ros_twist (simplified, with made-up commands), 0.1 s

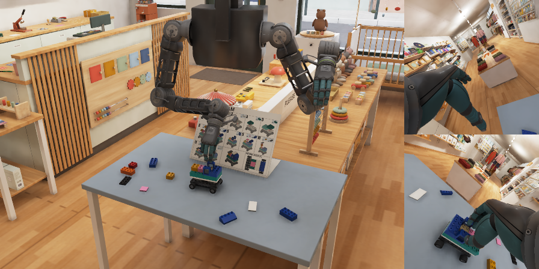R 366 14 140, 6 -6 -100, 99 -8 7, 25, tips 15 27 124, 24 67 125, 7 67 125, -10 40 66. L 449 437 466, 34 -1 -94, -94 0 -34, 96, tips 15 12 123, 21 -106 124, 4 -106 125, -13 -107 122. Base. Camera 1817 449 959, -86 -28 -42, -30 95 -2

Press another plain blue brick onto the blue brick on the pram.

right_twist: {linear: {x: -0.027, y: -0.108, z: 0.051}, angular: {x: 0.00, y: 0.00, z: 0.09}}
right_gripper: {position: 0.053}
right_thumb: {thumb_x: 0.000, thumb_y: -0.120, thumb_z: 0.000}
right_index: {index_x: 0.000, index_y: 0.120, index_z: 0.000}
right_middle: {middle_x: 0.000, middle_y: 0.120, middle_z: 0.000}
right_ring: {ring_x: 0.000, ring_y: 0.000, ring_z: 0.000}
left_twist: {linear: {x: 0.000, y: 0.000, z: 0.000}, angular: {x: 0.00, y: 0.00, z: 0.00}}
left_gripper: {position: 0.096}
left_thumb: {thumb_x: 0.000, thumb_y: 0.000, thumb_z: 0.000}
left_index: {index_x: 0.000, index_y: 0.000, index_z: 0.000}
left_middle: {middle_x: 0.000, middle_y: 0.000, middle_z: 0.000}
left_ring: {ring_x: 0.000, ring_y: 0.000, ring_z: 0.000}
cmd_vel: {linear: {x: 0.000, y: 0.000}, angular: {z: 0.00}}
